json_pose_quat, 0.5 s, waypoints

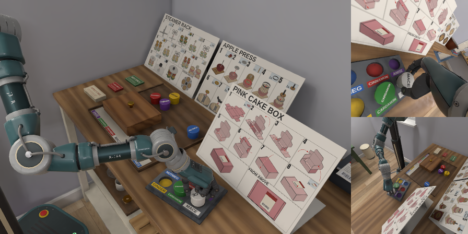R 208 -719 62, -5 -4 -100, 50 -86 1, 42, tips 16 17 124, 24 74 125, 6 74 125, -10 43 56, -22 42 51. Base. Camera -353 -976 812, 68 42 -60, 53 -85 1
{"arm": {"position": [0.208, -0.719, 0.062], "rotation": [0.013, 0.965, 0.260, -0.032], "gripper": 0.042, "thumb": [0.016, 0.017, 0.124], "index": [0.024, 0.074, 0.125], "middle": [0.006, 0.074, 0.125], "ring": [-0.010, 0.043, 0.056], "little": [-0.022, 0.042, 0.051]}, "base": [0.000, 0.000, 0.000]}

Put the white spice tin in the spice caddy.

{"arm": {"position": [0.208, -0.719, 0.049], "gripper": 0.027, "thumb": [0.017, 0.039, 0.120], "index": [0.022, 0.063, 0.123], "middle": [0.006, 0.064, 0.122], "little": [-0.021, 0.041, 0.051]}}
